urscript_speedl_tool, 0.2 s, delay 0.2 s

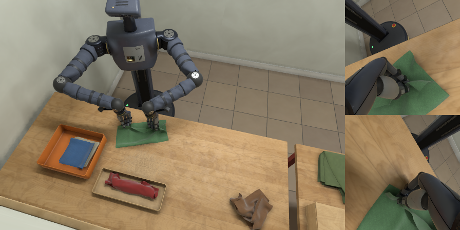R -323 1194 677, 6 87 -48, -6 48 87, 0, tips 14 43 125, 20 53 126, 4 52 127, -13 47 122, -28 49 109. L -115 1194 660, 6 88 -48, 0 -48 -88, 0, tips 15 -35 126, 23 -50 125, 3 -49 127, -12 -45 120, -28 -49 109. Base. Camera 1219, -1 85 53, 100 1 0

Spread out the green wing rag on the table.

speedl(in_tool([0.003, 0.016, -0.025, -0.11, 0.01, -0.02]), a=5) # right
rq_move(255) # right
set_thumb([-0.005, -0.082, 0.024]) # right
set_index([0.003, 0.054, 0.014]) # right
set_middle([-0.002, 0.051, 0.008]) # right
set_ring([-0.003, 0.044, 0.003]) # right
set_little([-0.008, 0.036, 0.005]) # right
speedl(in_tool([0.015, -0.038, -0.023, 0.03, -0.01, -0.03]), a=5) # left
rq_move(255) # left
set_thumb([-0.005, 0.061, 0.013]) # left
set_index([0.006, -0.067, 0.018]) # left
set_middle([-0.001, -0.056, 0.007]) # left
set_ring([-0.005, -0.051, 0.008]) # left
set_little([-0.008, -0.040, 0.005]) # left
set_base([0.000, 0.000, 0.00])
